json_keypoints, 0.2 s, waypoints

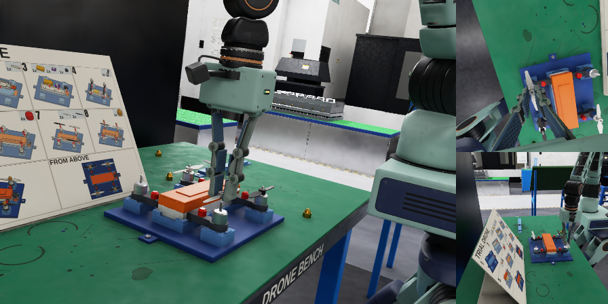R 291 309 102, 0 0 -100, 100 0 0, 13. Base. Camera -10 855 287, 47 -86 -21, -85 -50 13
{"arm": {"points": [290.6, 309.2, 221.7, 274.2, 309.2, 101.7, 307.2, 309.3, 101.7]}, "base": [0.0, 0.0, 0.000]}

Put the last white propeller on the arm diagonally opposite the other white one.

{"arm": {"points": [290.6, 309.2, 216.7, 276.9, 309.2, 96.7, 304.6, 309.3, 96.7]}, "base": [-0.1, -0.2, 0.000]}
